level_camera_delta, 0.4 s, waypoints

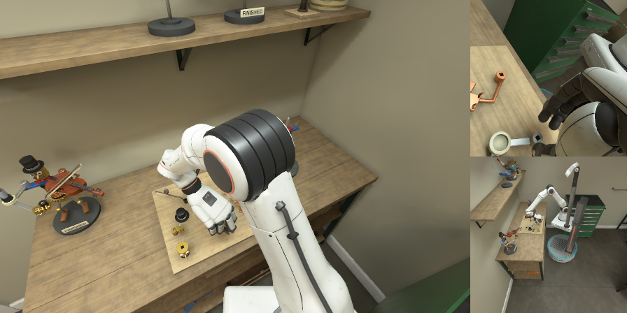R -56 731 384, 1 100 0, 84 -1 -54, 33, tips 21 39 177, 34 94 178, 9 93 178, -14 57 94, -30 55 85. Base. Head 0 45. Camera 803, 0 71 71, 100 0 0

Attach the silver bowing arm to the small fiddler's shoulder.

R500533500500500500500t500500500i500500500m500500500r501500500l500500500 B500500500
